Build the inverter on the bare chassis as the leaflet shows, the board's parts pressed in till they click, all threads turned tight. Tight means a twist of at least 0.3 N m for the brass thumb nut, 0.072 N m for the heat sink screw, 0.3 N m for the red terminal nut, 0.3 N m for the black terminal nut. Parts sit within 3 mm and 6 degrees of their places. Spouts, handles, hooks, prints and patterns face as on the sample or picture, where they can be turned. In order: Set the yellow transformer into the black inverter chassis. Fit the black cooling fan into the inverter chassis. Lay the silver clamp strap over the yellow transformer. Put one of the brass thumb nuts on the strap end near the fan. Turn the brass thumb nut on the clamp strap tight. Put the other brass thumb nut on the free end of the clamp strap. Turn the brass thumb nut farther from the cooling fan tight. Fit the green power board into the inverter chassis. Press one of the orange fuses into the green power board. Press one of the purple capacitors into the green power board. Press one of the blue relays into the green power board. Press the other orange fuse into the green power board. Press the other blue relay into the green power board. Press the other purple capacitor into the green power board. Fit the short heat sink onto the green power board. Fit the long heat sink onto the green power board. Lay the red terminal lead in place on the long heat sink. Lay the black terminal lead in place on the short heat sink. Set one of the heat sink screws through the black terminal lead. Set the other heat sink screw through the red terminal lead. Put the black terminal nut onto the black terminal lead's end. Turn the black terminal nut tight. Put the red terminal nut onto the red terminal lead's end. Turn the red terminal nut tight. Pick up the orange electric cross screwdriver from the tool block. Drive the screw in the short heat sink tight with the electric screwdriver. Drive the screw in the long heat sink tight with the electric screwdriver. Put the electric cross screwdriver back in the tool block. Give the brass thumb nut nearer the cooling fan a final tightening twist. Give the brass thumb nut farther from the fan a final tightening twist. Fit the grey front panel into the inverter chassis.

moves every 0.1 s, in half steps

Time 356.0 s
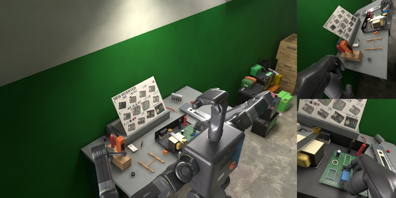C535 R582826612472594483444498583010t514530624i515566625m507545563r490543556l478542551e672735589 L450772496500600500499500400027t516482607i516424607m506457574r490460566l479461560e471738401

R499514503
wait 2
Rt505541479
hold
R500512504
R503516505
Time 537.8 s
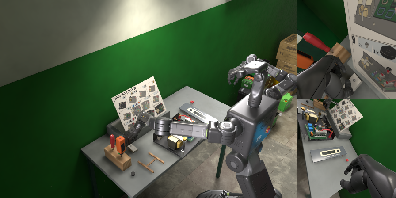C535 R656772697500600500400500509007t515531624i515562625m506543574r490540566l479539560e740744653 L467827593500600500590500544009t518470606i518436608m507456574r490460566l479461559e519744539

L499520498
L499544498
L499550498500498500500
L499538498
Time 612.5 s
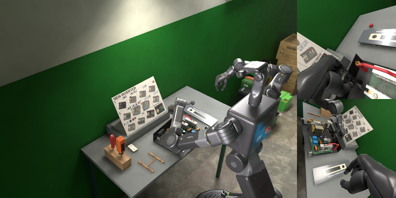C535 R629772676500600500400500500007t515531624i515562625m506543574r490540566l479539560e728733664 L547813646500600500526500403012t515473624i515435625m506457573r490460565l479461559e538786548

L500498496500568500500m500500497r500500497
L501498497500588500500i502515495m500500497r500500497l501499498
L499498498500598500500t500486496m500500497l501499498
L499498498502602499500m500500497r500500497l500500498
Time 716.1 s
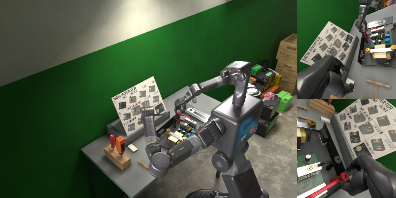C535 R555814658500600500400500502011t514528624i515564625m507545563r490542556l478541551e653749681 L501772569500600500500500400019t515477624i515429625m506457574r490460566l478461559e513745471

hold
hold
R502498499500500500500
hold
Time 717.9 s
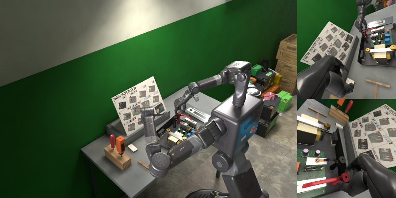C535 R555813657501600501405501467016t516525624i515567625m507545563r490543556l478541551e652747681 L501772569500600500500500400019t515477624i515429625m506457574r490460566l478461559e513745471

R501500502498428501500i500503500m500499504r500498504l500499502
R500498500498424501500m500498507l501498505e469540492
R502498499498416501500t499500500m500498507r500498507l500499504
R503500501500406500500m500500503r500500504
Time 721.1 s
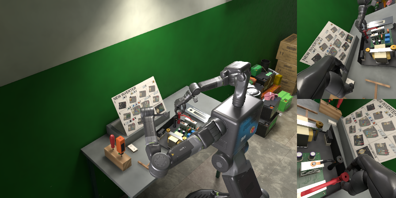C535 R555814658500600500400500492010t513529624i515564625m507544563r490541557l478541551e654751680 L501772569500600500500500400019t515477624i515429625m506457574r490460566l478461559e512745471

R502498496500530500500
hold
Rt505515496i502485496r500502499
hold
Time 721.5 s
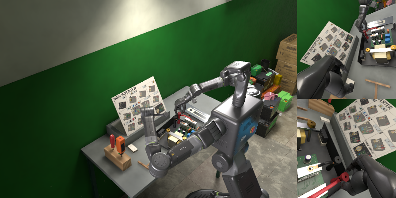C535 R555814658500600499400500501010t513529624i515564625m507544563r490542556l478542551e654752680 L501772569500600500500500400019t515477624i515429625m506457574r490460566l478461559e512745471

Rt504512497i502489497r500501500
Rt501504499i501496499r500499500
R502498496502496499500t500499500i500500499
R502498496502488499500t500499500i500501500r500499500
R503500498500476500500t500498500i500502500
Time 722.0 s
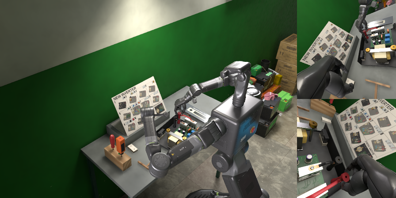C535 R555813657500600500400500497013t513527624i515565625m507544563r490542556l478542551e654752680 L501772569500600500500500400019t515477624i515429625m506457574r490460566l478461559e513745471

R503500501500458500500t500498500i500502500e494484502
R502500503502442499500t500497500i500502500
R500498504500432500500m500500501r500500501
R501498502500426500500t501499500i500502500m500499505r500498503l500499501e472510497
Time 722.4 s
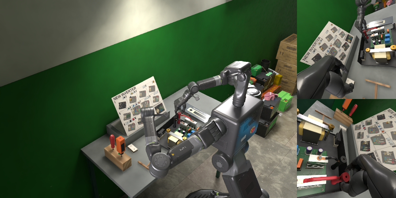C535 R555814657501600500409501459017t513524624i515567625m507544563r490542556l478542551e651750680 L501772569500600500500500400019t515477624i515429625m506457574r490460566l478461559e513745471

R502498499499420503500t502500500m500498507r500499506l501498505
R502498499498414501500m499499507r500499504l500498504e446516490
R502498499500404500500t501500500i500501500m499500506r500500503l501498506
R500496500501394502500m500500502r500500502
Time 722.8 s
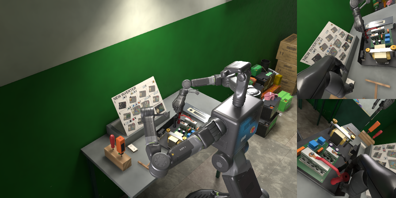C535 R555813658500600500451500413017t515524624i515569625m506543571r490540561l478540556e640753678 L501772569500600500500500400019t515477624i515429625m506457574r490460566l478461559e513745471

R502500499500388500500m500500502r500500502l501500504e396504467
R502500499500394500500m500501502r500500502l500500502
R502498499502414499500r500500502
R504498500502438499500r500500502
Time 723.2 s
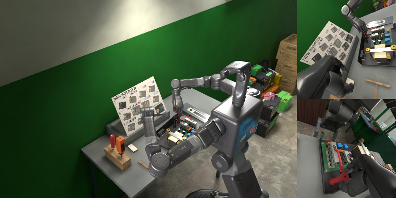C535 R555814657500600499523499403017t515524624i515570625m506543574r490540564l479539559e620754671 L501773569500600500500500400019t515477624i515429625m506457574r490460566l478461559e513745471

R506498501502468499500r500500502
hold
R504498502
hold
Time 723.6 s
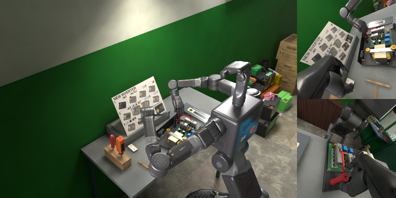C535 R555813657500600500537500407018t515524624i515570625m506544574r490540566l479539559e617754669 L501772569500600500500500400019t515477624i515429625m506457574r490460566l478461559e512745471

Rt501502500i500497500
Rt501504500i500495500
Rt500504500
Rt500504500i500495500
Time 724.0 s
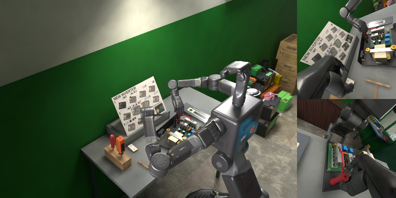C535 R555813657500600500537500407013t515526624i515566625m506544574r490540566l479539559e617754669 L501772569500600500500500400019t515477624i515429625m506457574r490460566l478461559e513745471

R503498501500502500500t500498500i500495500
R503498501500504500500t499500500i500499500
R503500501501508502500t501506498i501494498m500500499r500500499
R503500501501524502500t501513497i502489496m500500497r500500497l501500497e518496513
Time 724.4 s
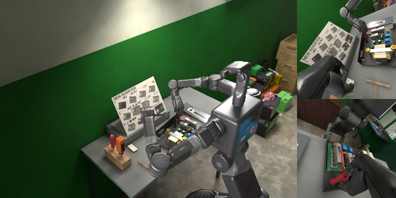C535 R555814657500600500534500406012t515527624i515564626m506544574r490540566l479539559e617754670 L501772569500600500500500400019t515477624i515429625m506457574r490460566l478461559e513745471

R503498501500544500500t501514497i502487496
R503498501500572500500m500500497r500500497
R503498501498594501500m500500497r500500497l501500497e589504535
R504498500499604503500t503513497i502487496m500500497
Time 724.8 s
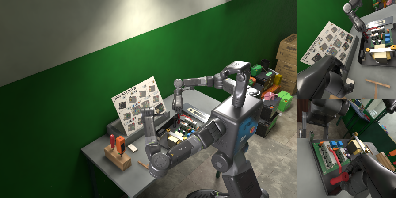C535 R555814657500600500485501401010t514528624i516563625m506544570r490540562l479539556e630754675 L501772569500600500500500400019t515477624i515429625m506457574r490460566l478461559e512745471

R504498500501604502500t503514496i501486495m500500497r500500497
R503498501498598501500t504514496m500500497r500500497l500500498e581484519
R502498499498594501500m500500497e565464516
R503498498501582502500
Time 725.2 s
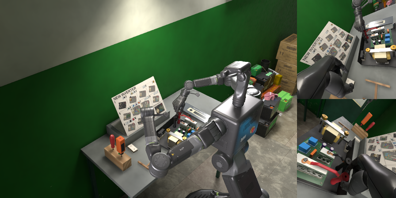C535 R555814658501600500422501437010t514529624i515563625m506544566r490540559l479539553e647750680 L501772569500600500500500400019t515477624i515429625m506457574r490460566l478461559e513745471

R503498498501572502500t504514496i502486496m500500497r500501498l500501499
R503498498500566500500
R503498498500562500500
R503498498500558500500m500501499r499501499l500501499
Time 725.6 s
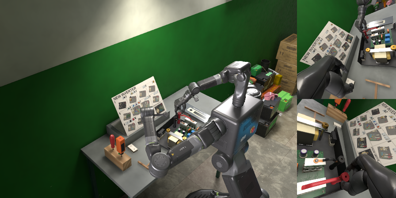C535 R555814658501600500403500477010t513529624i515564625m507544563r491541557l479540552e652745681 L501772569500600500500500400019t515477624i515429625m506457574r490460566l478461559e512745471

R503498498501540502500
R503498498501518502500
Rr500502499l500501499
hold
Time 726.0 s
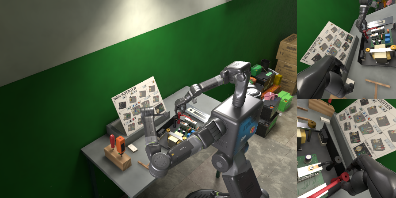C535 R555814658499600500400499501010t514529624i515564625m507545563r490542556l478541551e653746681 L501772569500600500500500400019t515477624i515429625m506457574r490460566l478461559e512745471

Ri502486496
Rt502506499i501493498r500499500
R501498497502498499500t500499500i500501500l500499501
R501498497502492499500
R502498499500482500500t500499500i500502500
R503500501500466500500t500498500i500502500e496486500
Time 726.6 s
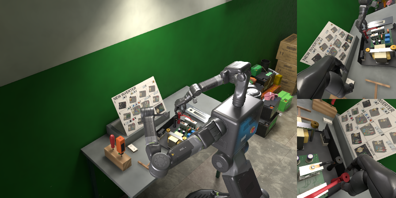C535 R555813657500600500400500494013t513527624i515566625m507545563r490542556l478541551e652745681 L501772569500600500500500400019t515477624i515429625m506457574r490460566l478461559e513745471

R503500501502450499500t500497500i500503500
R501498502502440499500
R501500502500434500500t500499500i500502500m500500501r500500501e488536496
R500498500498426501500t501500500m500499505r500500503l500500503e482568490
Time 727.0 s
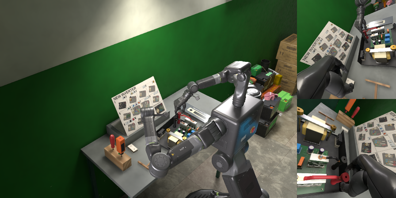C535 R555814657500600501408501460017t513525624i515569625m507545563r490542556l478541551e650746681 L501772569500600500500500400019t515477624i515429625m506457574r490460566l478461559e513745471

R503498501500418500500t501500500m500498507r500499503l501499503
R503498501500408500500m500498508r500499507l501499506
R500498500500400500500t501499500m500500506
R502500499500396500500l501499504
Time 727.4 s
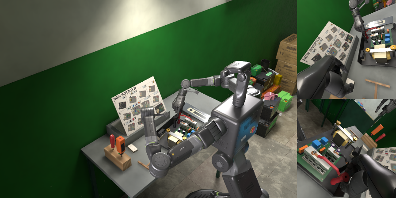C535 R555814657500600500457500410017t514524624i515570625m507543571r490541563l478539557e638755677 L501772569500600500500500400019t515477624i515429625m506457574r490460566l478461559e513745471

R502498499500398500500r500500502l500500502
R503498501500416500500m500500502r500500502
R503498501503438501500l500500501e438482478
R504498502503464501500
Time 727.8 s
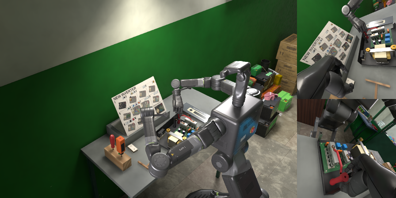C535 R555814657500600499518499402018t515524624i515570625m507543574r490541566l478539559e622755672 L501773569500600500500500400019t515477624i515429625m506457574r490460566l478461559e513745471

hold
hold
hold
hold
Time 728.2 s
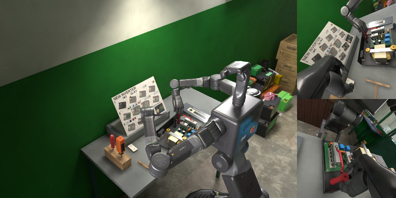C535 R555814657500600500524500403018t515524624i515570625m507543574r490541566l478539560e620754671 L501772569500600500500500400019t515477624i515429625m506457574r490460566l478461559e512745471

Rt500504501i500495500
hold
R503498501500502500500t500504500i500495500
Rt500501500i500494500
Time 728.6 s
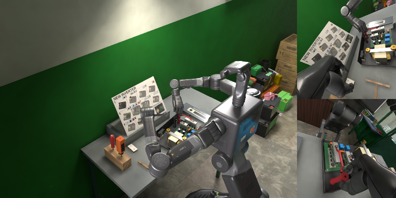C535 R555814657500600500523500403013t515526625i515565626m507543574r490541566l478539560e620754671 L501772569500600500500500400019t515477624i515429625m506457574r490460566l478461559e513745471

R504498500500502500500i500496500
R503498498500506500500t501507498i501494498m500500499l500500499
R503500501500522500500t502513497i502490497m500500497r500500497l501500497
R503500501500542500500t502517495i502487495
